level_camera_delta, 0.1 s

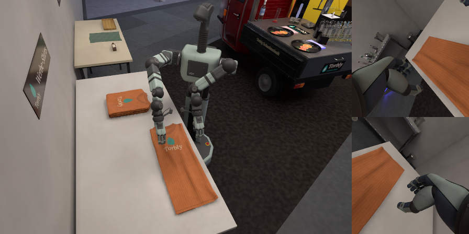R -34 941 818, 1 100 0, 23 0 -97, 45, tips 13 11 104, 18 68 105, 3 68 105, -11 68 102. L 168 941 870, 0 100 1, -24 -1 97, 44, tips 12 -11 105, 18 -67 105, 3 -68 106, -11 -68 102. Base. Camera 1196, 3 68 73, 100 -5 0

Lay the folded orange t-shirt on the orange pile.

R500500499500500500499t500501500i500500500m500499500r500500500 L500500499500500500500t500500500i500500500m500501500r500500500 B501475523
